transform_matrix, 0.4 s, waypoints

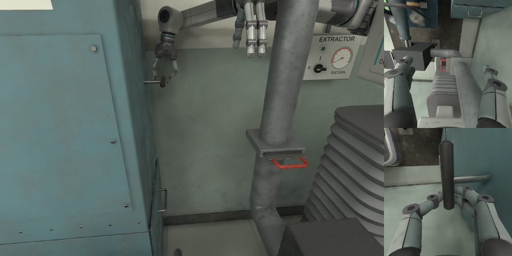R 742 -381 1101, 17 13 -98, 98 1 18, 14, tips 0 -15 145, 12 16 146, -12 15 146. L 528 3 1271, 0 0 -100, 0 -100 0, 126, tips 0 75 145, 12 -74 147, -12 -74 147. Camera 702 531 1331, -8 -89 -45, -100 9 -1
right matrix: -0.030 0.984 0.174 0.742 0.992 0.007 0.129 -0.381 0.126 0.177 -0.976 1.101; gripper: 0.014; thumb: 0.000 -0.015 0.145; index: 0.012 0.016 0.146; middle: -0.012 0.015 0.146
left matrix: 1.000 0.001 0.003 0.528 0.001 -1.000 0.002 0.003 0.003 -0.002 -1.000 1.271; gripper: 0.126; thumb: 0.000 0.075 0.145; index: 0.012 -0.074 0.147; middle: -0.012 -0.074 0.147

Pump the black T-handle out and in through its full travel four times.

right matrix: -0.030 0.984 0.175 0.705 0.992 0.008 0.128 -0.381 0.125 0.177 -0.976 1.102; gripper: 0.000; thumb: 0.000 0.013 0.128; index: 0.012 -0.008 0.135; middle: -0.012 -0.008 0.135
left matrix: 1.000 0.001 0.002 0.529 0.001 -1.000 0.001 0.003 0.002 -0.001 -1.000 1.271
